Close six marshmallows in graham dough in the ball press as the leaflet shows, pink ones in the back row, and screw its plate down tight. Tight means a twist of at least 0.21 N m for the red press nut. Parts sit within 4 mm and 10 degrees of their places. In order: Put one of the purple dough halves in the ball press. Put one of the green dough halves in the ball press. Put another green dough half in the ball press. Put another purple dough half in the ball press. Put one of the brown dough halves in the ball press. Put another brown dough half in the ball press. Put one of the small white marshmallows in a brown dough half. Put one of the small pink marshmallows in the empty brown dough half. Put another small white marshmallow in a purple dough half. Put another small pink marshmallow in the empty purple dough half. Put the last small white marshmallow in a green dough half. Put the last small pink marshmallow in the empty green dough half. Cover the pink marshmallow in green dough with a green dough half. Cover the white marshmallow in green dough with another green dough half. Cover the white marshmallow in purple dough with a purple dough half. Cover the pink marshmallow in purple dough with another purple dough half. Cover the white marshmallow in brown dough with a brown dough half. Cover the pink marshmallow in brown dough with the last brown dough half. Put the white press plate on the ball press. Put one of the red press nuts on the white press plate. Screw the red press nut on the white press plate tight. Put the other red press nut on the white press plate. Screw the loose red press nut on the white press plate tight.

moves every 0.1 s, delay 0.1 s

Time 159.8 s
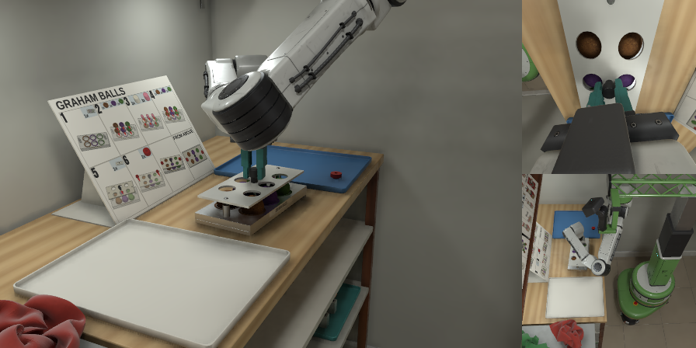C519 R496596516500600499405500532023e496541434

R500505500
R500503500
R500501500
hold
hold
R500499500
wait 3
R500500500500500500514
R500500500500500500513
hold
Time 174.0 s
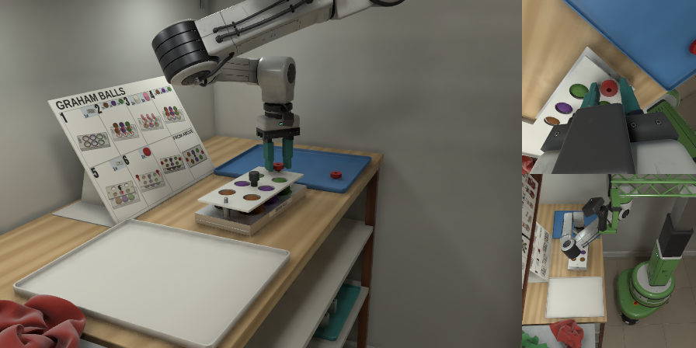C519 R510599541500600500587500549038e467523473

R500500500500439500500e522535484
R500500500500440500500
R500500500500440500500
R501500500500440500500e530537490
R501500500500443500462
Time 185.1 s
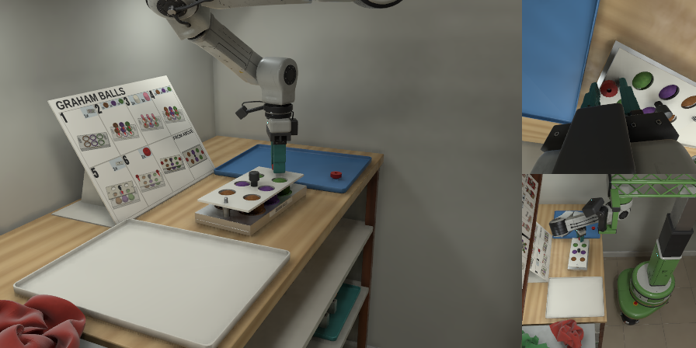C519 R511600541500600500519500402038e460496494

R500500500500440500500e506530477
R500500500500440501500
R500500500500439501500
R500500500500439500500e511533477
R501500500500440500500
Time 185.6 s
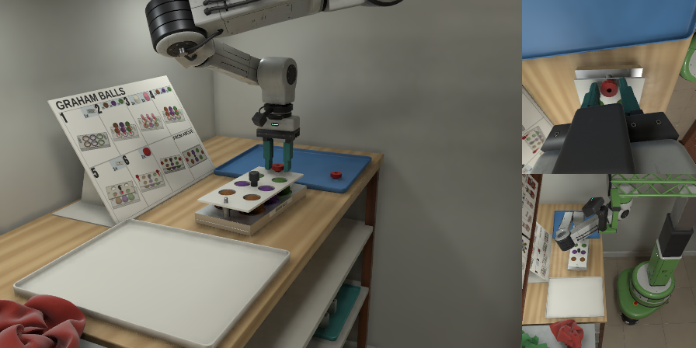C519 R511600541500600500597500474038e463513480

R500500500500440500500
R500500500500439500500e518535480
R500500500500439500500
R501500500500440500500
R500500500500440500500e525536486
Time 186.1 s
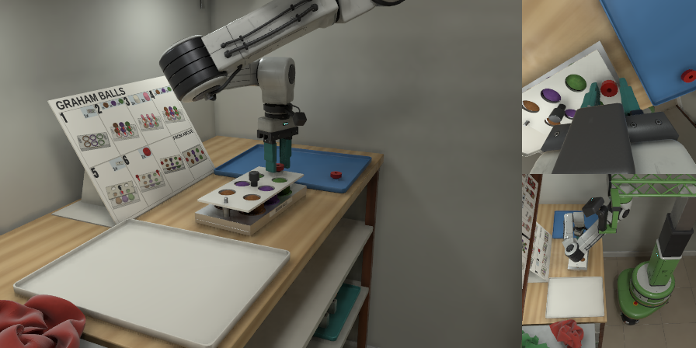C519 R511600541501600500566500575038e472531469

R500500500500440501500
R500500500500440501500
R501500500500443500462e530532493
R501500500500462500500
R500500500500484500500e502502500
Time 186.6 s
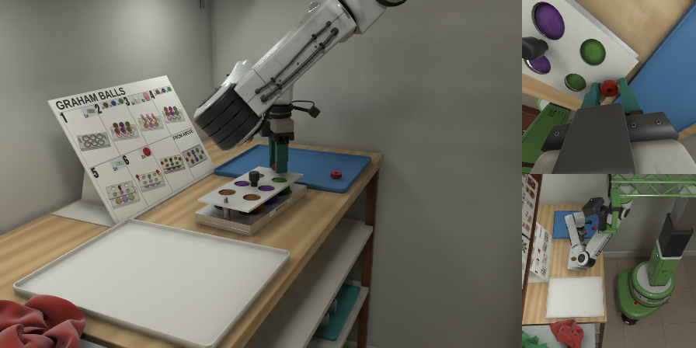C519 R511600541500600500464500593038e487550462

R500500500500496500500
hold
hold
hold
hold
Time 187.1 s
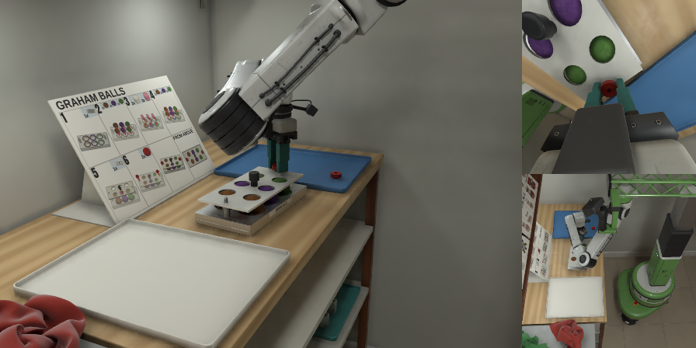C519 R510600541500600500450500587029e487551462

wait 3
R501499500500525500500
R501499500500550500500e471469508
R501500500500560500500
R501500500500560500500
R501500500500560500500e473462516
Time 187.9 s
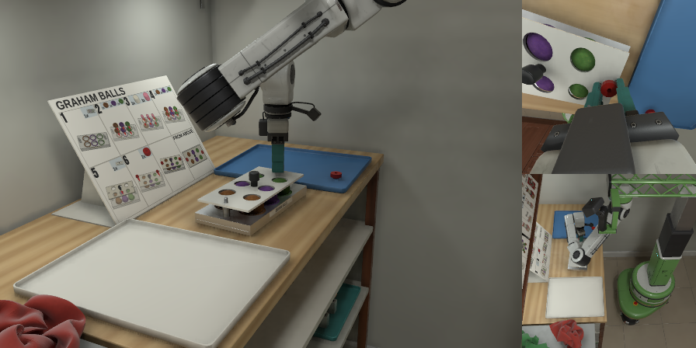C519 R510600541500600500516500599029e478541465

R501500500500561500500
R501500500500561500500
R501500500500561500500
R501499500500560500500e484464524
R501499500500560500500
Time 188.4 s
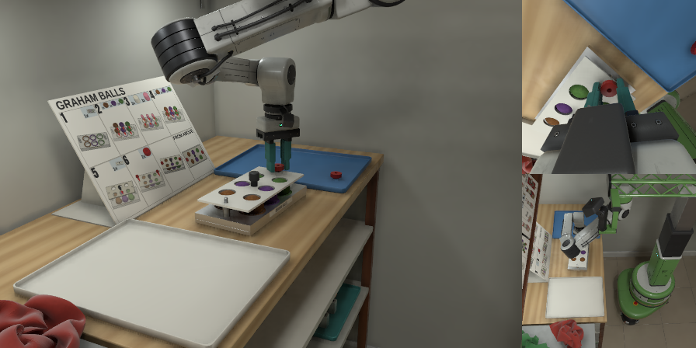C519 R510600541500600500596500529029e466522474

R501499500500561500500
R501499500500561500500e491467526
R501499500500561500500
R501499500500561500500e495468528
R501499500500560500500
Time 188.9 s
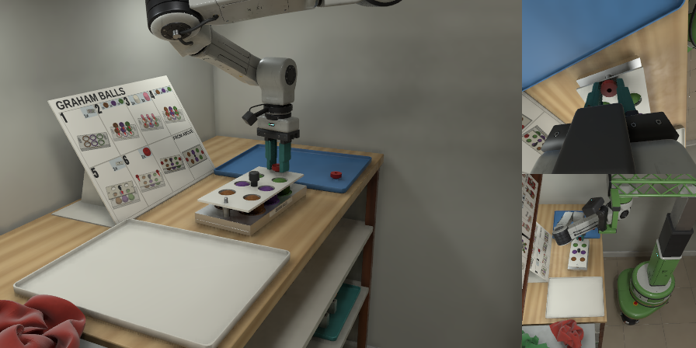C519 R510600541500600500568500427029e461504487

R501499500500560500500e499471528
R501500500500561500500
R501500500500561500500e503471531
R501500500500561500500
R501500500500561500500
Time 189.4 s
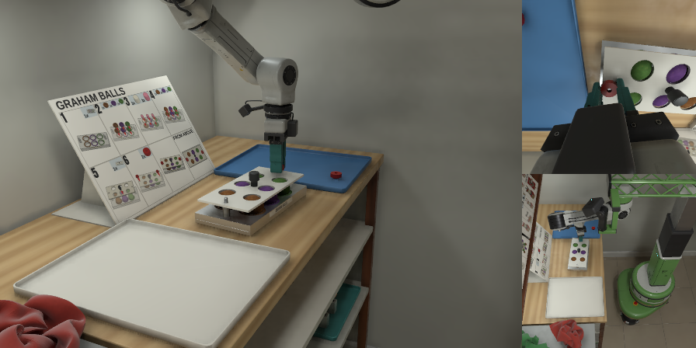C519 R510600541500600500465500406029e461488502

R501500500500560500500e509473533
R501500500500560500500
R501500500500561500500
R501499500500557500515
R501499500500538500509
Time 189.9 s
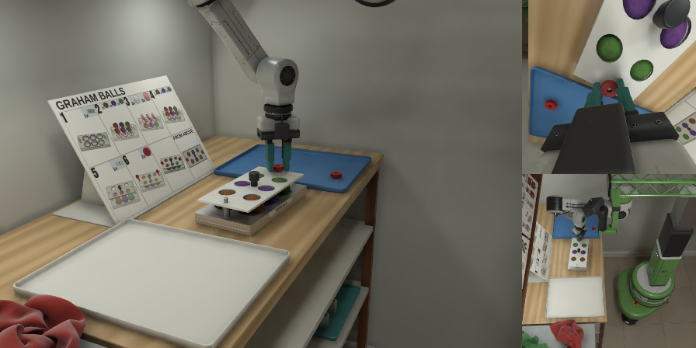C519 R510600541500600500401500489029e466475519

R501499500500513500500e501499502
R500499500500480500500
R499500500500454500500
R499500500500442500500
R500500500500440500500
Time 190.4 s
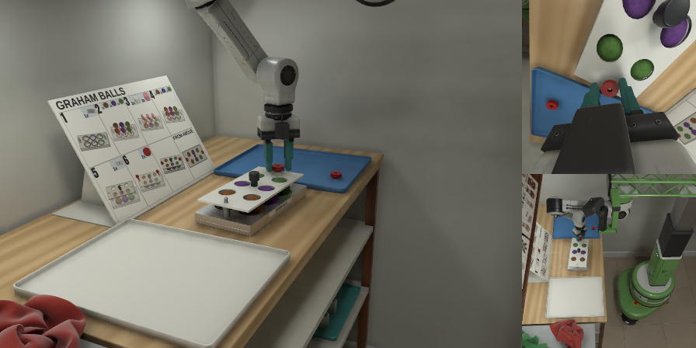C519 R511600541500600500405500469038e465476517

R500500500500440500500e491525469
R500500500500440501500
R500500500500440501500
R500500500500440500500
R500500500500440500500e498527471
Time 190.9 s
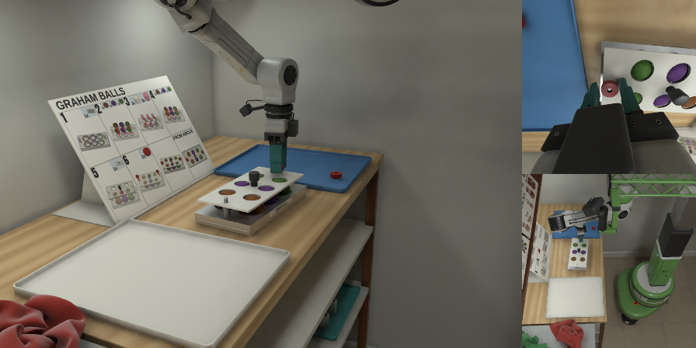C519 R511600541500600500485500401038e460490500

R500500500500440500500
R500500500500440500500
R500500500500440500500e505530476
R500500500500441501500
R501499500500441501500
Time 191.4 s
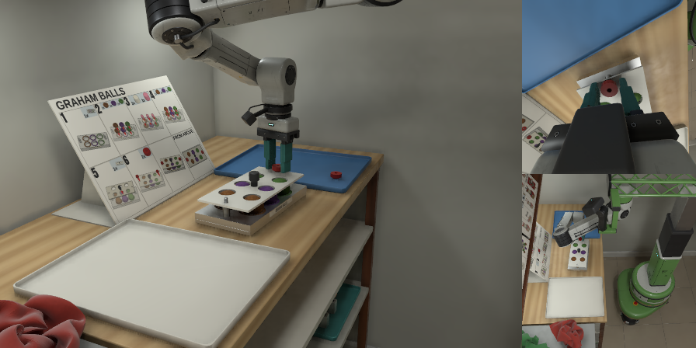C519 R510600541500600500581500442038e461506485

R500499499500440500500
R500500500500440500500e513533478
R500501500500440500500
R500500500500440500500
R500500500500440500500e519534483
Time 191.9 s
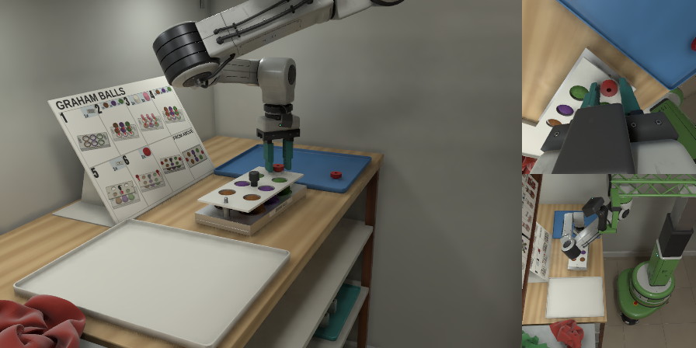C519 R511600541500600500589500546038e467524473

R501500500500440500500
R500500500500440500500
R500500500500440500500
R500500500499440500500e529535491
R501500500499444500462
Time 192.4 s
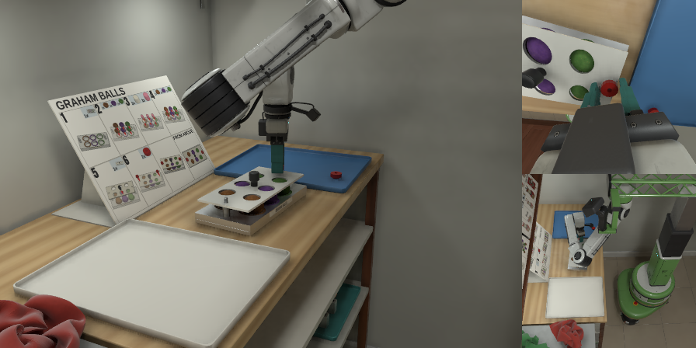C519 R511600541501600500499500600038e480543464

R501500500500463501500e516517497
R500500500500484501500e502502500
hold
hold
R501499500
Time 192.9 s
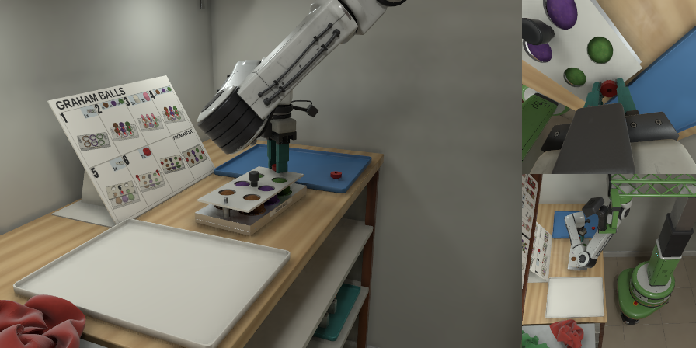C519 R510600541500600500455500589029e487551462

hold
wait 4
R501499500500523500500
R501499500500547500500e473470507
R501499500500558500500
R501499500500558500500
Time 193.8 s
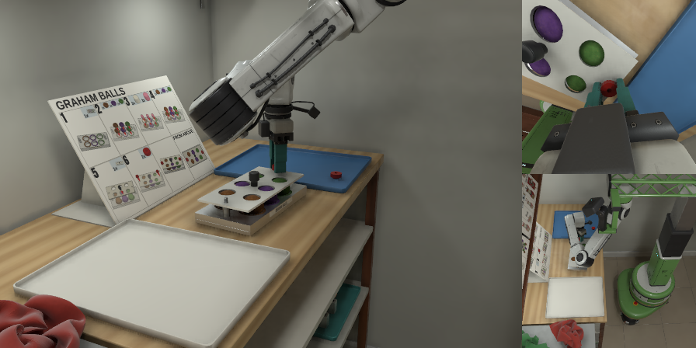C519 R510600541500600500487500599029e481545464

R501499500500557500500e474464515
R501499500500557500500
R501499500500558500500
R501499500500558500500
R501499500500558500500e483465521
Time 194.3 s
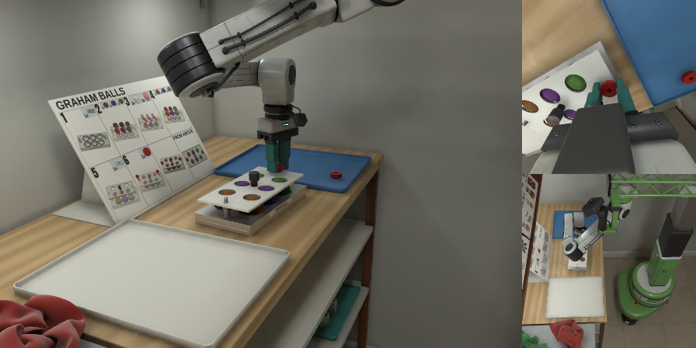C519 R510600541500600500580500560029e468526471

R501499500500558500500
R501499500499558500500
R501499500500558500500e491468525
R501499500500557500500
R501499500500557500500
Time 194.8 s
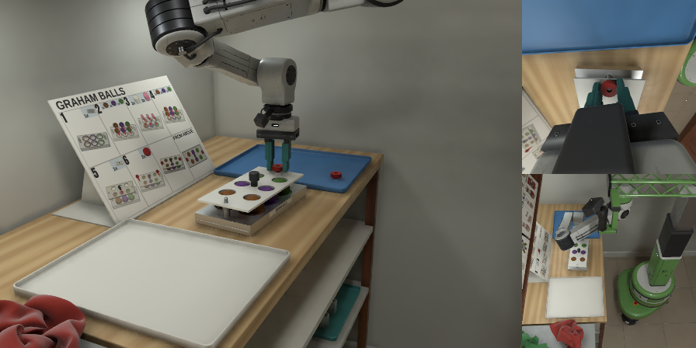C519 R510600541500600500591500459029e462509483

R500499500500558500500e496470525
R500499500500558500500
R500499500500558500500e500471528
R500499500500554500500
R500499500500534500500
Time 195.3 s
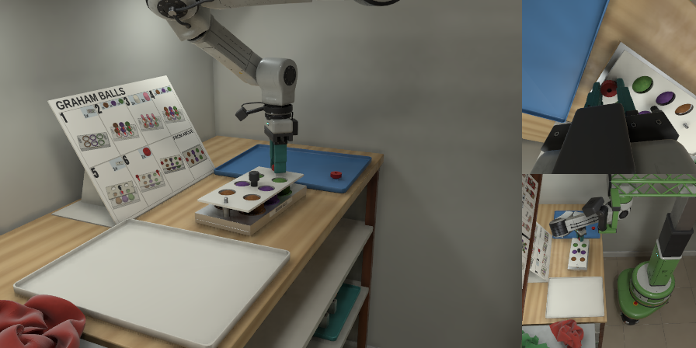C519 R511600541500600500510500400029e460493497

R500499500500513501500
hold
hold
R500499500500508500500
R500499500500517500500e499497503
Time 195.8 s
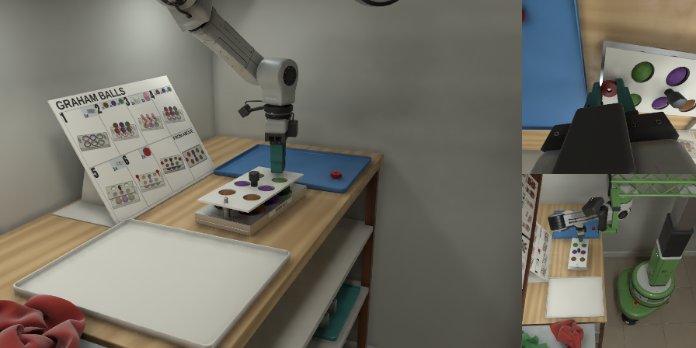C519 R511600541500600500479500402029e460489501

R500499500500522500500e499502498
R500499500500522500500
R500499500500522500500
R500499500500522500500e501497504
R500499500500522500500e500502499
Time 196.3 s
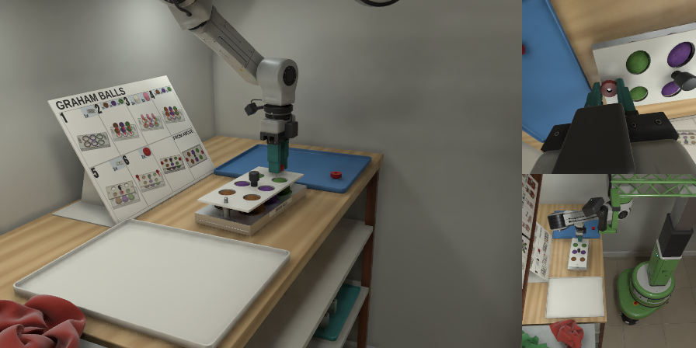C519 R511600541500600500446500416029e461488502

R501499500500521500500
R501499500500516500500
R500500500500511500500
R500500500500508500500e500501499
R500500500500507500500e499504495
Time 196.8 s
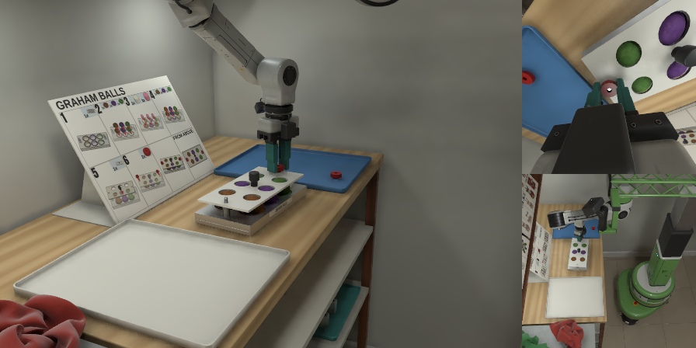C519 R511600541500600500423500437028e461487504

R501500500500508500500e499506495
R501500500500508500500e499505496
R500500500500508500500
R500500500500508499500
R500500500500499500500
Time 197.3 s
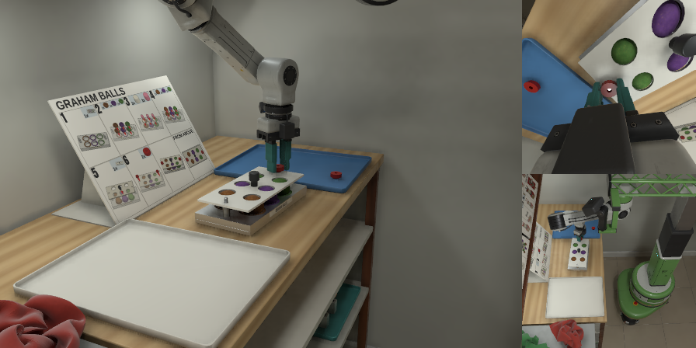C519 R511600541500600500415500447028e461489502

hold
hold
hold
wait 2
R500500500500501500500
R500500500500503500500
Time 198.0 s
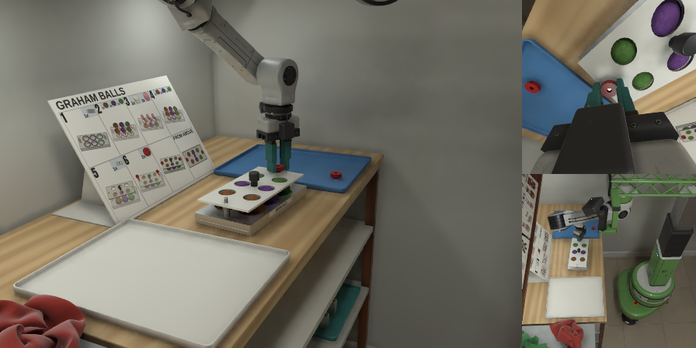C519 R510600541500600500415500447028e461489501

hold
hold
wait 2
R500500500500501500514
R500500500500501500510
hold
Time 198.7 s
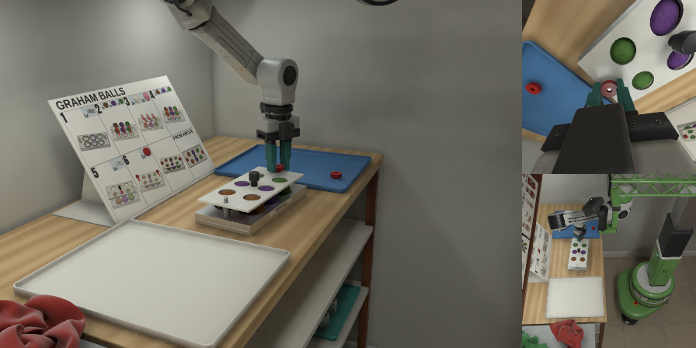C519 R510600541500600500414500448028e461489502

hold
hold
R501499500
hold
hold
R500496500
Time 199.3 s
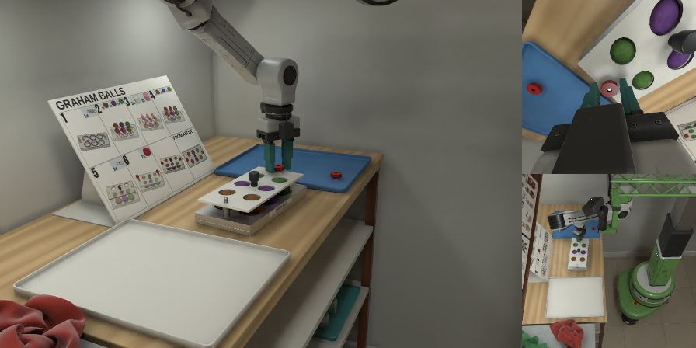C519 R511600541500600500414500449038e461489502

R501488501
R509483505500495500500
R522483513500485500500
R530487519500473500500
R532493520500462500500
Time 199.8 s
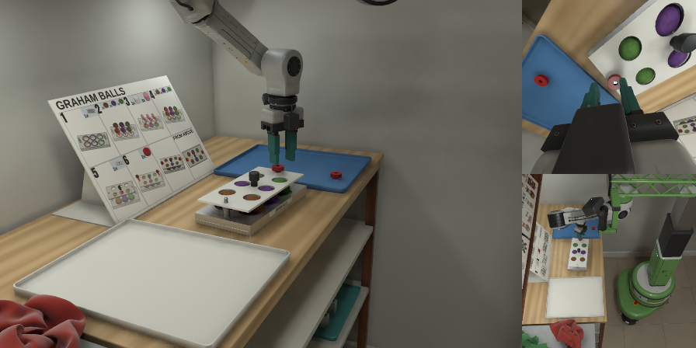C519 R515594544500600500419500441038e461487504

R530498518500455500506e506534519
R528501517500453500500e508536518
R527503517500453500500e510537518
R527504517500453500500
R527505516500453500500
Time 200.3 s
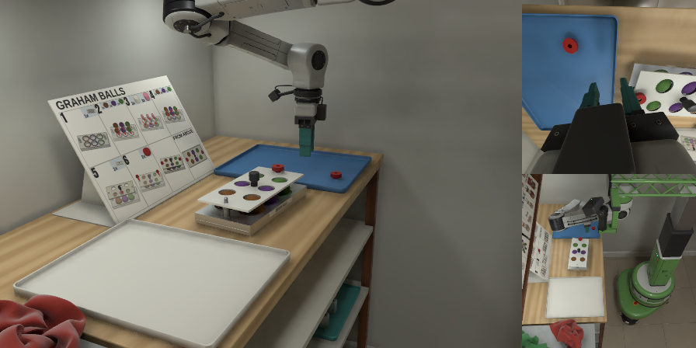C519 R531593553500600500484500401044e464504514

R527506516500454500500
R528509518500455501500
R531512519500456501500
R528514517501466500500
R520516512501483500500e517520513
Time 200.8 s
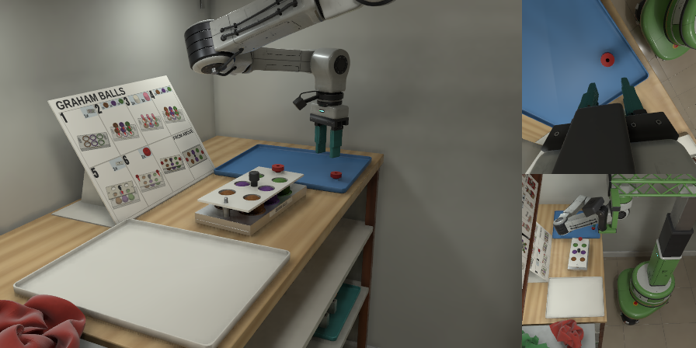C519 R546597562500600499563500422044e475526523

R511513507
R504508503
R501503500
hold
hold
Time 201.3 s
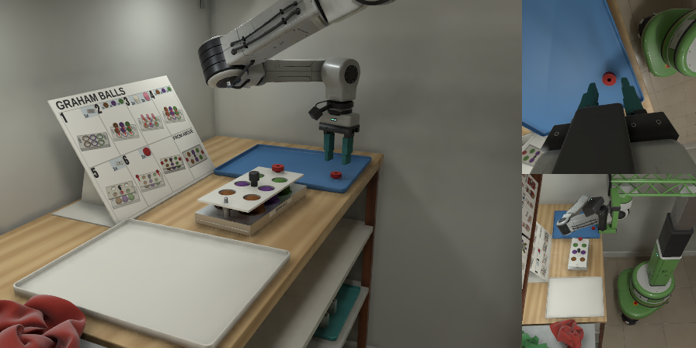C519 R551603566500600500574500433044e480532526

hold
R499504499
R499509498
R499516498
R500520499
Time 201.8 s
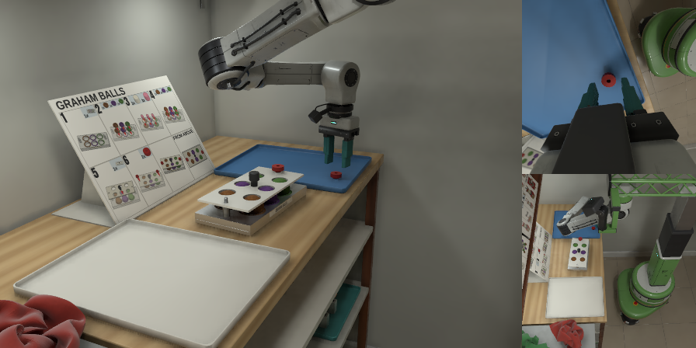C519 R551605565500600500574500432044e480533526

R500519499
R500514499500500500460
R500508500500500500460
R500504500500500500460
hold
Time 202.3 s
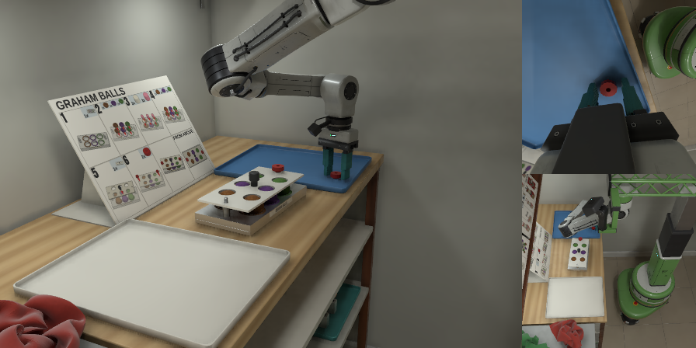C519 R551613565500600500574500433041e481537524

R500500500500500500463
hold
hold
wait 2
R499492498
R496484495
